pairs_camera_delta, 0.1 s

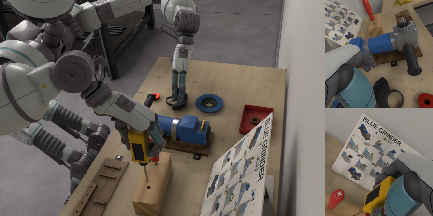R -53 95 770, 8 76 65, 93 17 -31, 35, tips 17 29 153, 34 83 155, 9 87 155. L 53 -88 1220, -9 76 65, -1 -65 76, 119, tips 21 21 147, 30 -137 149, 6 -139 150. Base. Camera 817, -9 -76 -65

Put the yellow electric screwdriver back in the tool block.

R: position x=+0 y=+9 z=+7 rotation rx=+0.1 ry=+0.4 rz=+0.4 grip=-15 thumb thumb_x=+8 thumb_y=+45 thumb_z=-17 index index_x=-3 index_y=-20 index_z=-7 middle middle_x=-2 middle_y=-22 middle_z=-9 | L: position x=+0 y=+0 z=+0 thumb thumb_x=+0 thumb_y=+0 thumb_z=+0 index index_x=+0 index_y=+0 index_z=+0 middle middle_x=+0 middle_y=+0 middle_z=+0 | base forward=+0 left=+0 turn_left=+0.0
